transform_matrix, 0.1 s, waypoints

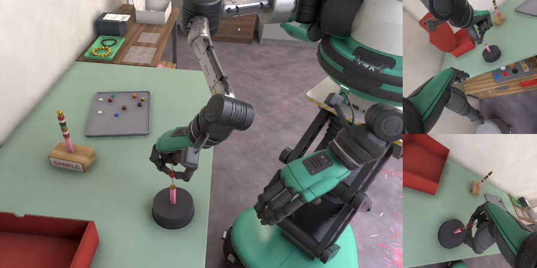R 542 -164 121, 0 0 -100, 32 -95 0, 3, tips 18 33 107, 18 58 108, 6 45 64, -10 42 57, -22 41 52. L 437 52 147, 1 -1 -100, -86 51 -1, 96, tips 15 12 123, 21 -106 124, 4 -106 125, -13 -107 122, -28 -104 102. Camera 829 191 617, -55 -54 -64, -72 69 5
right matrix: 0.947 0.321 -0.004 0.542 0.321 -0.947 0.003 -0.164 -0.003 -0.004 -1.000 0.121; gripper: 0.003; thumb: 0.018 0.033 0.107; index: 0.018 0.058 0.108; middle: 0.006 0.045 0.064; ring: -0.010 0.042 0.057; little: -0.022 0.041 0.052
left matrix: -0.506 -0.862 0.006 0.437 -0.862 0.506 -0.008 0.052 0.004 -0.009 -1.000 0.147; gripper: 0.096; thumb: 0.015 0.012 0.123; index: 0.021 -0.106 0.124; middle: 0.004 -0.106 0.125; ring: -0.013 -0.107 0.122; little: -0.028 -0.104 0.102

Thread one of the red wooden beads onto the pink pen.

right matrix: 0.947 0.321 -0.003 0.540 0.321 -0.947 0.003 -0.165 -0.002 -0.004 -1.000 0.087; gripper: 0.000; thumb: 0.018 0.036 0.105; index: 0.019 0.054 0.106; ring: -0.011 0.042 0.057; little: -0.021 0.041 0.052
left matrix: -0.496 -0.868 0.001 0.438 -0.868 0.496 -0.003 0.052 0.002 -0.002 -1.000 0.147
